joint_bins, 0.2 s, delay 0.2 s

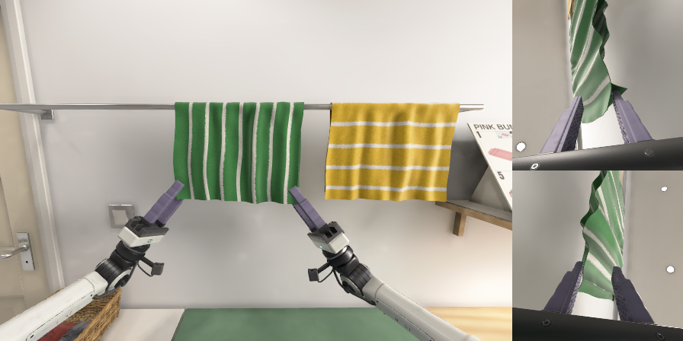R joints 63 27 -62 60 -144 -55 -100, 670 -100 1262, 34 58 74, -91 -1 42, 46. L joints 66 37 -63 57 -144 -62 -90, 672 208 1278, 35 -57 75, 91 1 -41, 47. Torso joints 370. Base. Head 0 8. Camera 163 0 1400, 99 0 -14, 0 -100 0

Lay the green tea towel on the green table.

129 126 127 124 127 126 129 55 128 127 127 126 128 128 129 55 128 128 128 128 128 128
